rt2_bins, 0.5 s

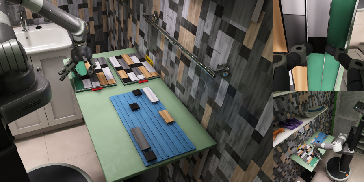R 465 161 38, 0 0 -100, -90 44 0, 25, tips 0 -24 175, 30 124 157, 0 24 178, -30 124 158. Base. Camera -162 -827 818, 58 53 -62, 70 -72 3

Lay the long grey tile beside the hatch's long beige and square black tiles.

0 122 97 146 128 128 128 213 128 129 128 128 128 128 128 127 128 128 129 127 128 128 128
